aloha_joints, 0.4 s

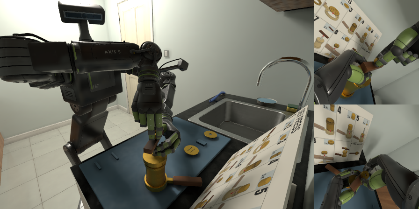R joints 107 30 -100 91 71 -105 114, 552 -198 199, 0 0 -100, 53 -85 0, 21, tips 15 30 124, 23 65 125, 6 66 125, -10 43 56, -22 42 50. L joints 75 11 -99 77 -47 -14 -149, 554 -202 142, -8 -99 -15, -100 8 -1, 5, tips 15 -34 124, 23 -54 125, 7 -55 124, -11 -43 56, -22 -41 51. Torso joints 475. Base. Camera 743 -488 420, -49 79 -37, 85 52 -3
[1.305, 0.185, -1.731, 1.346, -0.813, -0.252, -2.605, 0.05, 0.015, -0.034, 0.124, 0.023, -0.054, 0.125, 0.007, -0.055, 0.124, -0.011, -0.043, 0.056, -0.022, -0.041, 0.051, 1.859, 0.520, -1.743, 1.588, 1.232, -1.829, 1.982, 0.22, 0.015, 0.030, 0.124, 0.023, 0.065, 0.125, 0.006, 0.066, 0.125, -0.010, 0.043, 0.056, -0.022, 0.042, 0.050, 0.475, 0.000, 0.000, 0.000]

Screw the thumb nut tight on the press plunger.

[1.298, 0.185, -1.727, 1.347, -0.815, -0.256, -2.602, 0.00, 0.016, -0.054, 0.117, 0.022, -0.048, 0.122, 0.006, -0.045, 0.119, -0.011, -0.043, 0.056, -0.021, -0.041, 0.051, 1.873, 0.519, -1.759, 1.591, 1.247, -1.819, 1.986, 0.27, 0.015, 0.026, 0.124, 0.023, 0.069, 0.125, 0.006, 0.070, 0.125, -0.010, 0.044, 0.055, -0.021, 0.042, 0.051, 0.475, 0.000, 0.000, 0.000]
